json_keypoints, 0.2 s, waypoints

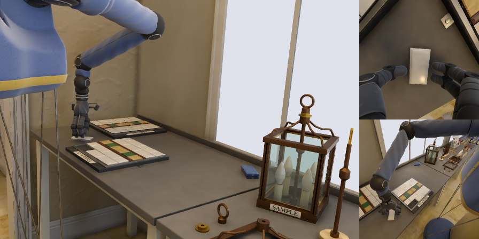R 593 215 25, 1 -1 -100, -88 -47 0, 54, tips 0 -39 163, 15 37 164, -15 38 164. Base. Camera -726 -1179 553, 83 52 -22, 54 -84 6
{"arm": {"points": [592.7, 215.6, 145.4, 626.0, 232.2, 25.4, 560.7, 197.3, 25.3], "thumb": [0.0, -39.0, 163.4], "index": [15.2, 37.4, 164.1], "middle": [-15.2, 37.5, 164.3]}, "base": [0.0, 0.0, 0.000]}

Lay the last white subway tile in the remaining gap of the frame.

{"arm": {"points": [592.9, 215.7, 132.0, 625.3, 232.6, 11.9, 560.5, 197.4, 12.1], "thumb": [0.0, -39.1, 163.3], "index": [15.2, 37.2, 164.2], "middle": [-15.2, 37.4, 164.4]}}
